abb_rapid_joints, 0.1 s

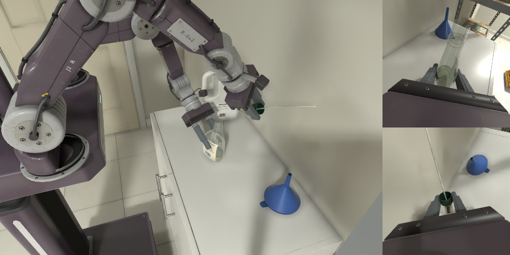R joints -2 34 99 28 14 25, 602 -137 1083, 56 14 -82, -58 -64 -51, 34. L joints -3 73 92 101 46 -161, 516 -21 875, 28 -72 -64, -93 -36 -1, 50. Torso joints 756. Camera 247 -672 1529, 21 74 -64, 96 -29 -3
T_ROB_R: MoveAbsJ [-2.2,33.6,98.9,27.6,14.3,24.9], vmax, fine, tool0;
T_ROB_R: g_MoveTo 33.9;
T_ROB_L: MoveAbsJ [-3.0,72.9,91.6,101.0,45.8,-160.7], vmax, fine, tool0;
T_ROB_L: g_MoveTo 49.7;
Set_torso [755.9];

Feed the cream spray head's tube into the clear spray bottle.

T_ROB_R: MoveAbsJ [1.7,32.2,94.2,37.3,30.3,26.8], vmax, fine, tool0;
T_ROB_R: g_MoveTo 24.0;
T_ROB_L: MoveAbsJ [-3.2,72.9,91.6,100.9,45.5,-160.5], vmax, fine, tool0;
T_ROB_L: g_MoveTo 39.4;
